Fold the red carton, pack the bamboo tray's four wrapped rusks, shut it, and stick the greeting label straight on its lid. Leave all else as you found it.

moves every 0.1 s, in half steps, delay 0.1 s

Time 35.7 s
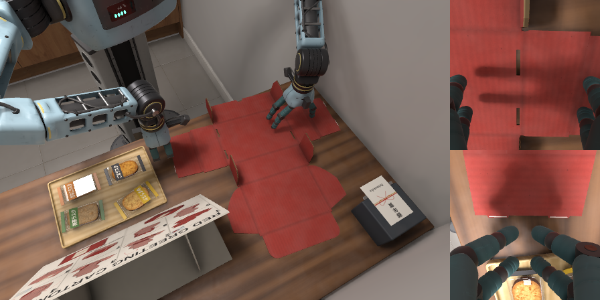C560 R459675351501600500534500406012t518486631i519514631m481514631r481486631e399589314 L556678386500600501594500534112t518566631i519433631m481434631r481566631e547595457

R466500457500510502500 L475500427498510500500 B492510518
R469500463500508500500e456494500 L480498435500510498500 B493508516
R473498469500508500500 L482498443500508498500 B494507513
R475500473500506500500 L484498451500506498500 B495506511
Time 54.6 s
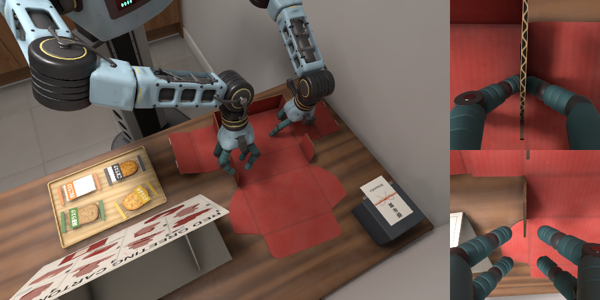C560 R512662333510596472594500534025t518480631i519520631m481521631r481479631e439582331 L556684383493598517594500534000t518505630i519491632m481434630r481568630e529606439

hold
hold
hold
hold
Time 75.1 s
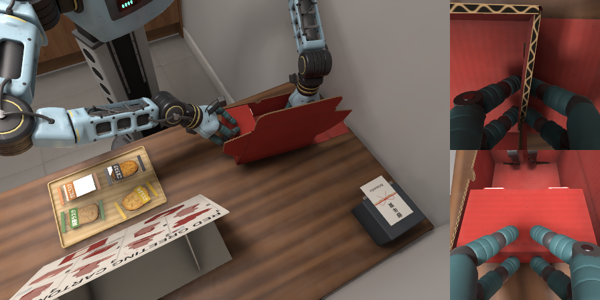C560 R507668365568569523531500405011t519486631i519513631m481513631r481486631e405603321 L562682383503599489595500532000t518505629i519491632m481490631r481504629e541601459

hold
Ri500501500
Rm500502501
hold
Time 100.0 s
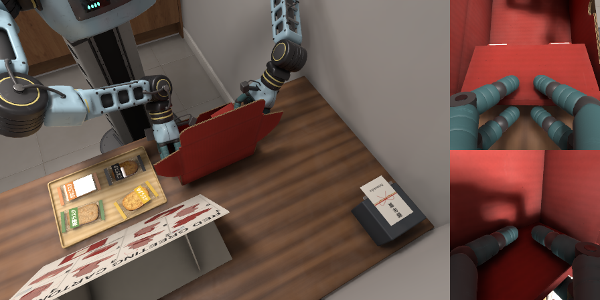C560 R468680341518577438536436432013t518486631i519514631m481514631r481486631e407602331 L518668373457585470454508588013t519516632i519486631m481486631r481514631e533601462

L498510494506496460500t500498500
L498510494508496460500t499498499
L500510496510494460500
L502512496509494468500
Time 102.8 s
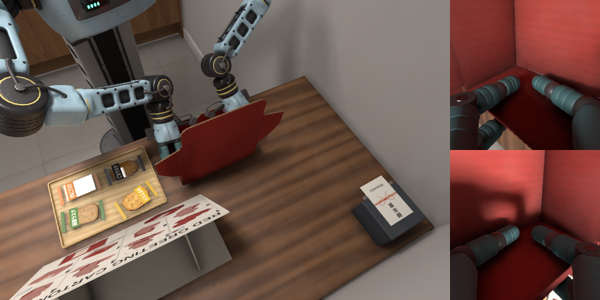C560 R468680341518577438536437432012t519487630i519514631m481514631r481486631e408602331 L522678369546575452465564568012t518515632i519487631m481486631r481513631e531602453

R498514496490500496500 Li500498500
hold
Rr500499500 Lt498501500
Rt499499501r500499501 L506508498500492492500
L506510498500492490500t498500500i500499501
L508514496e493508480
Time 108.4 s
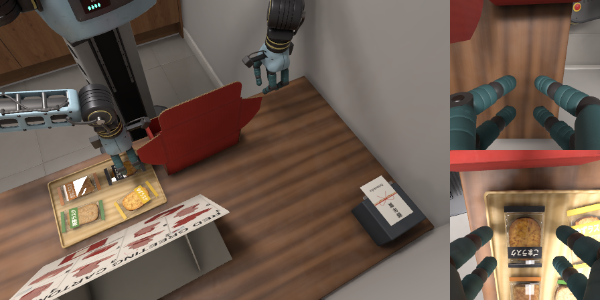C560 R437670342500600500546500411062t518460631i519539631m481538631r481461631e366593324 L530649391500600500454500589018t519517631i519483631m481482631r481518631e534580466

L368526503500496500500
L364528505500496500500
L360528505500496502500
L362530505500496502500
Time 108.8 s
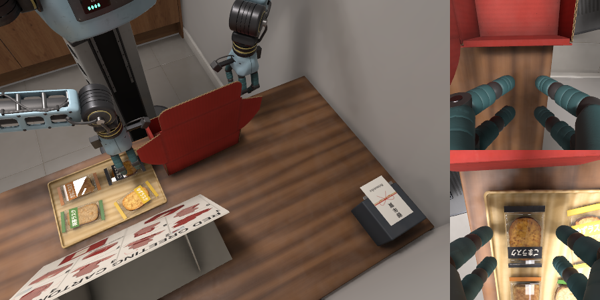C560 R437670342500600500546500411062t518460631i519539631m481538631r481461631e366593324 L509654392501600500453500588019t519518631i519482631m481482631r481518631e533580460

L366532505
L384540502
L406550502498498502500
L440556500e486524452
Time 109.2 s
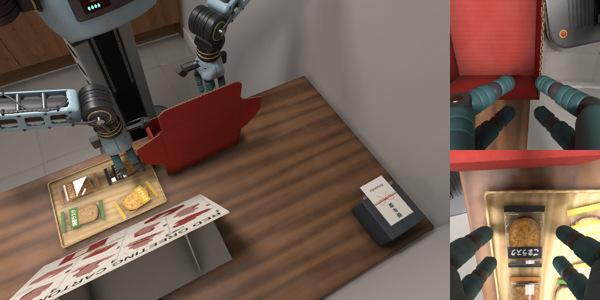C560 R437670342500600500546500411062t518460631i519539631m481538631r481461631e366593324 L488659392501600501451500587019t519518631i519482631m481482631r481518631e531583449

L466556501
L486554501
L496548502
L498532502500500500500
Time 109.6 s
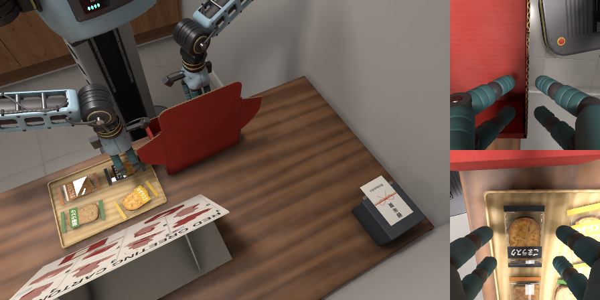C560 R437670342500600500546500411062t518460631i519539631m481538631r481461631e366593324 L483668392500600500451500587019t519518631i519482631m481482631r481518631e530586445

hold
hold
hold
L500500502
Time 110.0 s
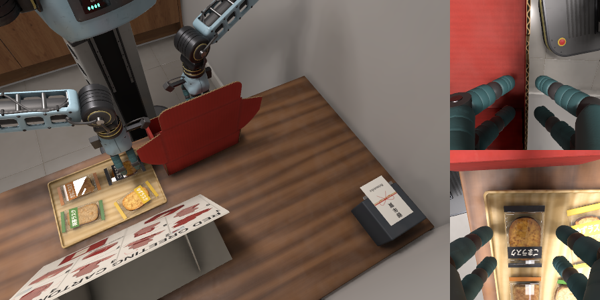C560 R437670342500600500546500411062t518460631i519539631m481538631r481461631e366593324 L482672392500600500451500587019t519518631i519482631m481482631r481518631e530588444

hold
Lt500495500i500505500m500506500r500495500
hold
Lt500494500i500505500m500506500r500495500
Lt500494500i500505500m500506500r500495500
Lt500494500i500505500m500506500r500495500
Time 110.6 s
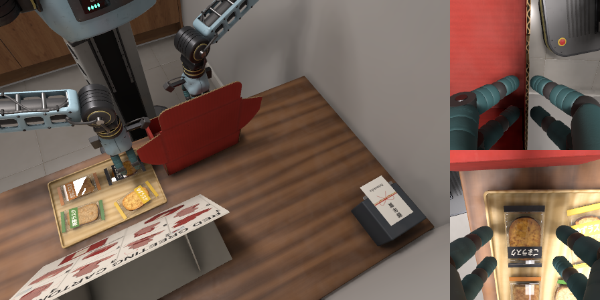C560 R437670342500600500546500411062t518460631i519539631m481538631r481461631e366593324 L482672392500600500451500587007t519511631i519488631m481488631r481512631e530588444

Lt500494500i500505500m500506500r500495500
Lt500500499i500505500m500506500r500495500
Lt500499499m500502499
Lt500494497i500506497m500508496r500494497
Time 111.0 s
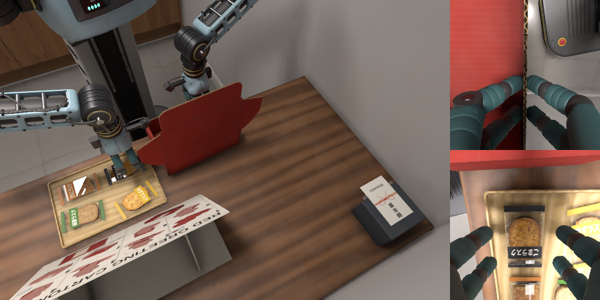C560 R437670342500600500546500411062t518460631i519539631m481538631r481461631e366593324 L482672392500600500451500587001t519509631i519492632m481492632r481508632e530588444

Lt500489496i500511494m500513493r500488494
Lt500487495i500515492m500517491r500484491
Lt500489495r500485492
Li500515492
hold
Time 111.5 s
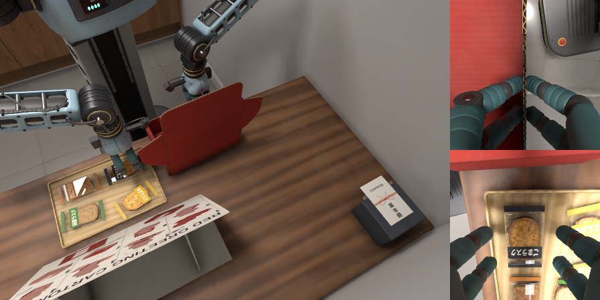C560 R437670342500600500546500411062t518460631i519539631m481538631r481461631e366593324 L482672392500600500451500587000t519506631i519493631m481493631r481507631e530588444

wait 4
L506500498
L516500493500502500500
L530500487
L539498481500502500500
L545498476500504500500
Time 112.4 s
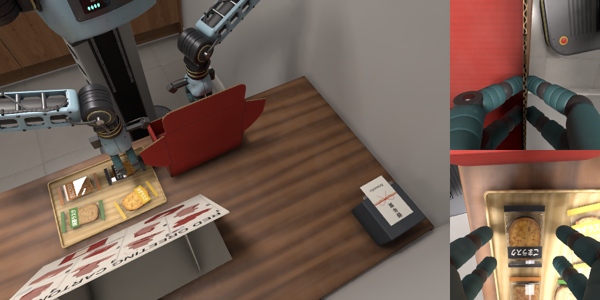C560 R437670342500600500546500411062t518460631i519539631m481538631r481461631e366593324 L485672390500600500451500587000t519506631i519493631m481493631r481507631e530588445

L547498474
L547498476
L541500478500502500500
L531500485
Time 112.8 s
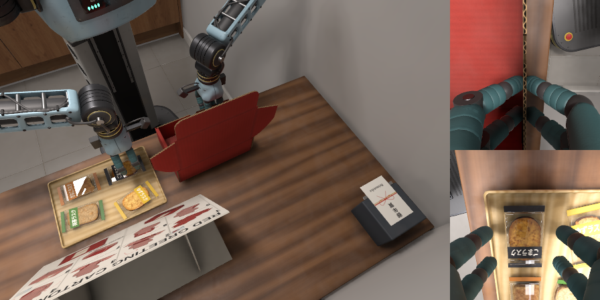C560 R437670342500600500546500411062t518460631i519539631m481538631r481461631e366593324 L494672385500600501453499588000t519506631i519493631m481493631r481507631e530588446

L518500491498502500500
L508498498
hold
hold
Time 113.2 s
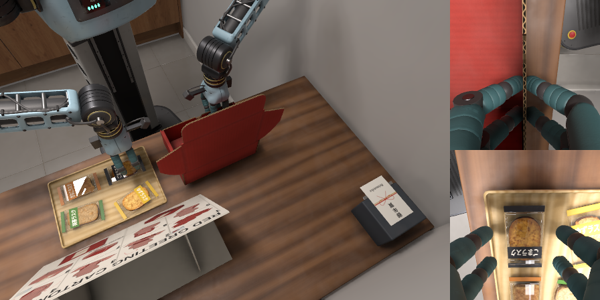C560 R437670342500600500546500411062t518460631i519539631m481538631r481461631e366593324 L496672384499600500454500589000t519506631i519493631m481493631r481507631e531588447

hold
Lt500492497i500512495m500513494r500489495
Lt500497499i500504498m500504498r500496498
Lt500501500i500499500m500499500r500501500
Lt500503500i500497500m500497500r500503500
Lt500505500i500495500m500495500r500505500
Lt500512500i500488500m500488500r500511500
Lt500510500i500491500m500491500r500509500
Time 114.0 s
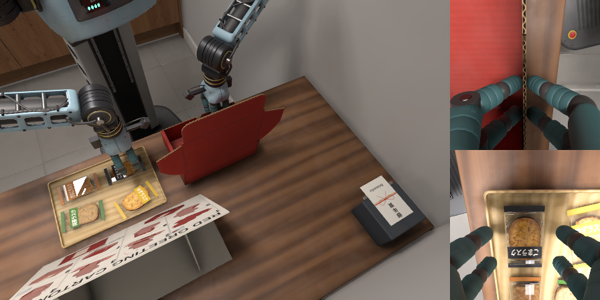C560 R437670342500600500546500411062t518460631i519539631m481538631r481461631e366593324 L496672384500600500454500589007t519511631i519488631m481489631r481511631e531588447

Lt500506500i500495500
hold
hold
hold
hold
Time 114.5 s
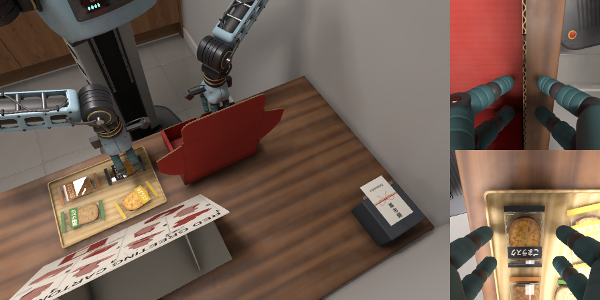C560 R437670342500600500546500411062t518460631i519539631m481538631r481461631e366593324 L496672384500600500454500589022t519519631i519481631m481481632r481519631e531588447

R498500502
R494508498
R486516497 L500496502
R482526493 L500480502e498484496
R478534493 L502458502
R480538493 L514434505
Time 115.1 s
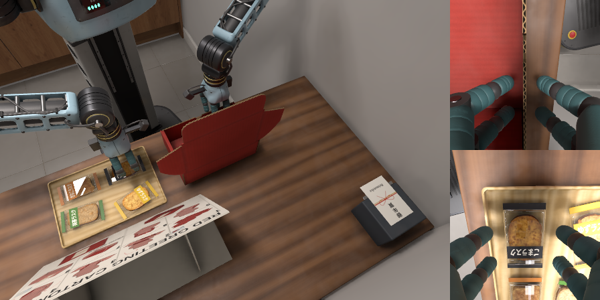C560 R435672342500600500546500411062t518460631i519539631m481538631r481461631e364594324 L496671384499600500454500589022t519519631i519481631m481481632r481519631e531588447

R484540495 L534420509
R490536498 L571426515
R496534500 L603442522
R498528502 L623456527
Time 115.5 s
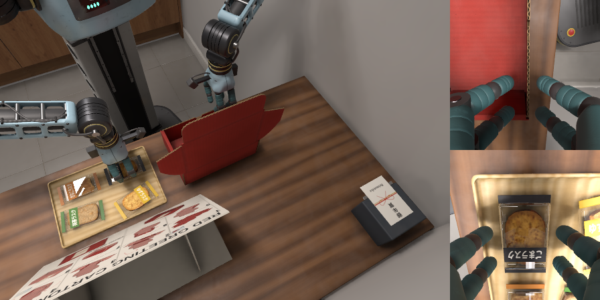C560 R432679340500600500546500411062t518460631i519539631m481538631r481461631e363596325 L501660385500600499454500589022t519519631i519481631m481481631r481519631e532582452

R500524502 L633462529
L629464529502500498500e506492554
R498508502 L621466527e502488540
Re506496498 L601470522
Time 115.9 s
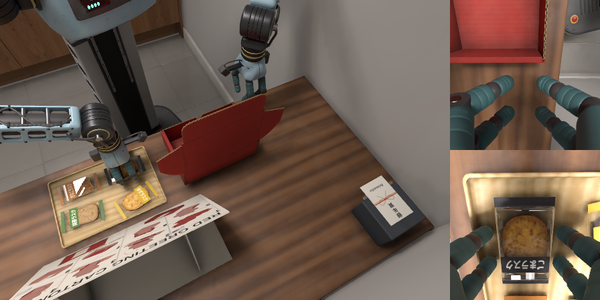C560 R433683340500600500546500411062t518460631i519539631m481538631r481461631e364598325 L524652390499600500454500589022t519519631i519481631m481481631r481519631e534580465

R498500500 L577478517
L546486510
hold
hold
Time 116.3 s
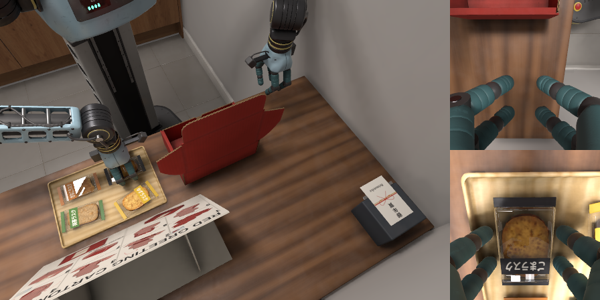C560 R432684340500600500546500411062t518460631i519539631m481539631r481461631e364597325 L536649392500600500454500589022t519519631i519481631m481481631r481519631e534580467

hold
hold
hold
Rt500506500i500494500m500494500r500506500
Rt500502500i500498500m500498500r500502500
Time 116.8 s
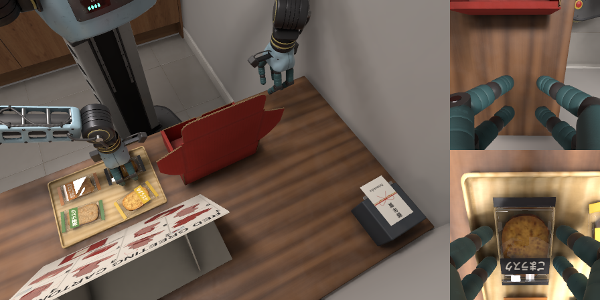C560 R433684340500600500546500411062t518461631i519539631m481538631r481461631e364597325 L537649392500600500454500589022t519519631i519481631m481481631r481519631e534580468

Rt500505499i500492499m500492499r500508499
Rt500501500i500499500m500499500r500505500
Rt500502500i500498500m500498500r500502500
Rt500505500i500493499m500493499r500507499
Rt500507500i500489499m500489499r500510499
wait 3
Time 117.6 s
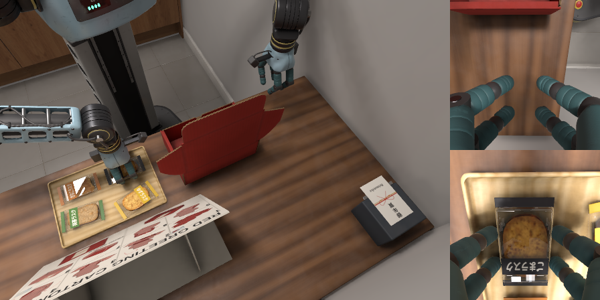C560 R433684340500600500546500411050t518466631i519533631m481533631r481467631e364597325 L537649392500600500454500589022t519519631i519481631m481481631r481519631e534580468

hold
Rt500504499
hold
hold
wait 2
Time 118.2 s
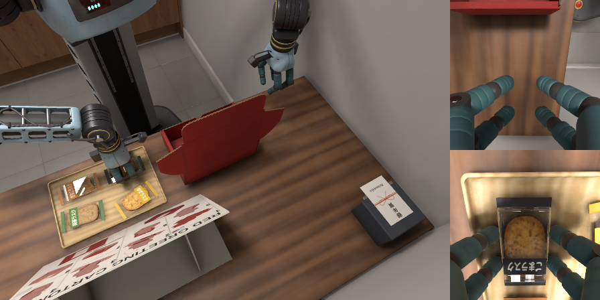C560 R433684340500600500546500411047t518468631i519531631m481531631r481468631e364597325 L537649392500600500454500589022t519519631i519481631m481481631r481519631e534580468

hold
R496478502i500494499
R496454502
R498420502
R502396502500498500500
R518380507500488502500
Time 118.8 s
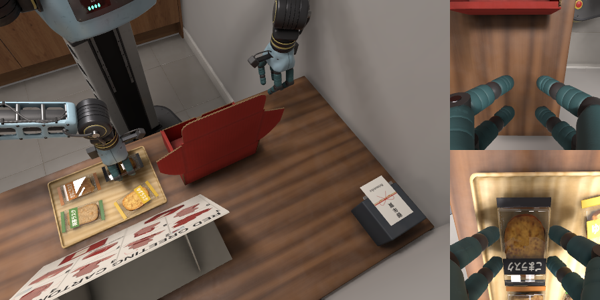C560 R432675340501600500546500411047t518468630i519531631m481531631r481468631e361593325 L537649392500600500454500589022t519519631i519481631m481481631r481519631e534580468

R543382516500472502500
R583410531500446502500
R620446546500422500500e634478485
R648476556500404500500e668486496
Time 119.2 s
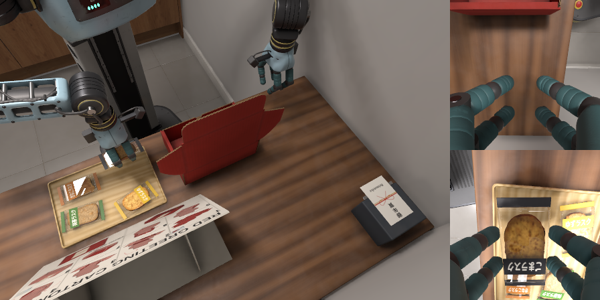C560 R440658343500600500561500421047t518468630i519531631m481531631r481468631e371589323 L537649392500600500454500589022t519519631i519481631m481481631r481519631e534579467

R658492560500398500500e677494511
R662498562500394498500e673504527
R663500564500394498500e666512548
R663502564500394498500e658510562
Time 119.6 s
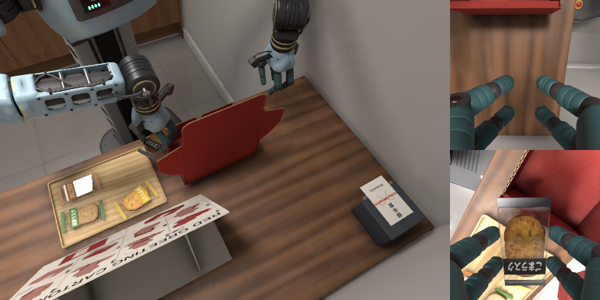C560 R463657351499600500591501460047t518468630i519531631m481531631r481468631e393588324 L537649392500600500454500589022t519519631i519481631m481481631r481519631e534579468

R658502562500396498500
R648504558502402496500
R630508551502414496500
R598518538500434496500
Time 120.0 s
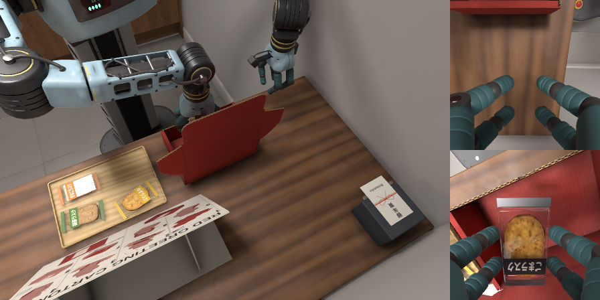C560 R492657362498600500597501523047t518468630i519531631m481531631r481468631e423591339 L537649392500600500454500589022t519519631i519481631m481481631r481519631e534580468

R563526526500456496500
R533524515498476496500
hold
hold
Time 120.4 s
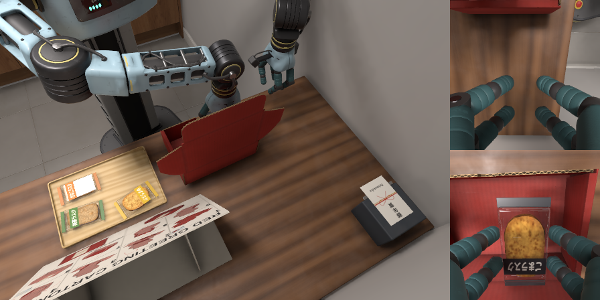C560 R502660366499600500589501545047t518468630i519531631m481531631r481468631e429593346 L537649392500600500454500589022t519519631i519481631m481481631r481519631e534580468

hold
hold
R496522500
R496544498
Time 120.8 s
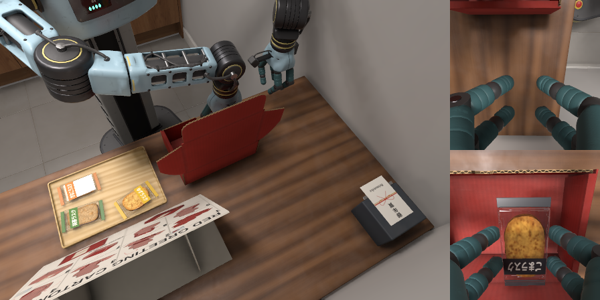C560 R503662366500600500588500547047t518468630i519531631m481531631r481468631e430594346 L537649392500600500454500589022t519519631i519481631m481481631r481519631e534580468

R496568498e509530514
R496578498
R496580500
R496574502
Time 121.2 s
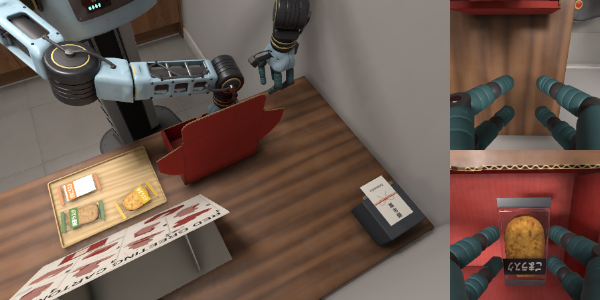C560 R503674366500600500588500547047t518468630i519531631m481531631r481468631e430600349 L537649392500600500454500589022t519519631i519481631m481481631r481519631e534579468

R498562500
R496550500
R496532500
R496516500
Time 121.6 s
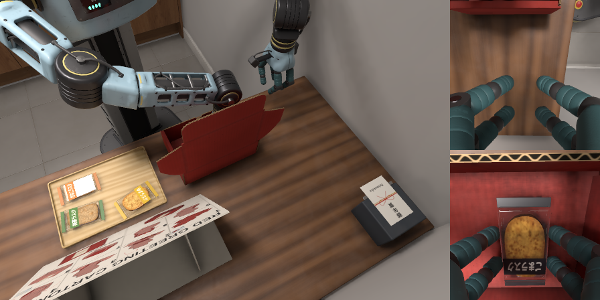C560 R503683366500600500588500547047t518468630i519531631m481531631r481468631e431605351 L537649392500600500454500589022t519519631i519481631m481481631r481519631e534579468

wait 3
R498498500
hold
Rt500501500i500497500m500497500r500503500
Rt500499500i500501500m500499500r500499500
